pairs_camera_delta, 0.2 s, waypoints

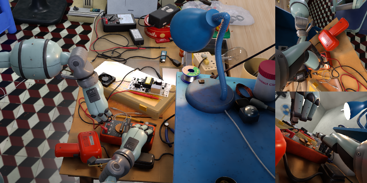R 8 155 1401, 27 15 95, 38 -92 4, 0, tips 65 91 86, 23 60 117, 5 63 123, -13 58 118. L -115 77 1410, 22 41 88, -30 -83 46, 0, tips 16 -41 122, 17 -56 123, 6 -43 73, -10 -40 65. Camera 1029, 6 -78 -62

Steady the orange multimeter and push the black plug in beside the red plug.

R: position x=+1 y=+5 z=+3 rotation rx=-0.3 ry=-0.3 rz=+0.5 grip=+1 thumb thumb_x=+0 thumb_y=-1 thumb_z=+0 index index_x=+0 index_y=+1 index_z=+0 middle middle_x=+0 middle_y=-2 middle_z=+0 ring ring_x=+0 ring_y=-2 ring_z=-1 | L: position x=+3 y=+4 z=+0 rotation rx=+3.8 ry=-7.3 rz=-0.2 thumb thumb_x=+0 thumb_y=-5 thumb_z=-1 index index_x=+0 index_y=+4 index_z=-1 middle middle_x=+0 middle_y=+0 middle_z=-1 ring ring_x=+0 ring_y=+0 ring_z=-1
